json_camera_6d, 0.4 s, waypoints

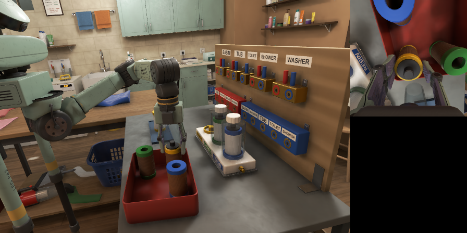R -8 99 681, 9 93 35, -99 5 11, 54. Base. Camera 435, -9 -93 -35
{"arm": {"position": [-0.008, 0.099, 0.681], "rotation": [-0.085, 0.360, -0.929, -0.992, 0.052, 0.111], "gripper": 0.054}, "base": [0.000, 0.000, 0.000]}

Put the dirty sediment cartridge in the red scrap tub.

{"arm": {"position": [-0.007, 0.101, 0.682], "rotation": [-0.085, 0.364, -0.928, -0.993, 0.047, 0.109], "gripper": 0.068}, "base": [0.000, 0.000, 0.000]}
